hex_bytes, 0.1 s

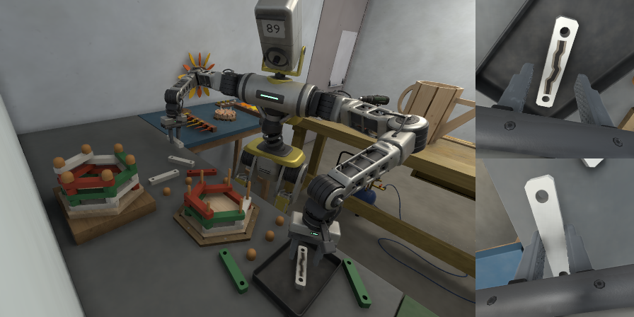R -260 492 1033, 0 100 0, -74 0 -67, 24. L 216 501 413, -1 100 0, -97 0 26, 50. Base. Camera 553, 4 48 88, 100 -9 0

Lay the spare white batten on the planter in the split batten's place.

8F480D773800800800FFF8308967C87FB8037598C1800800800
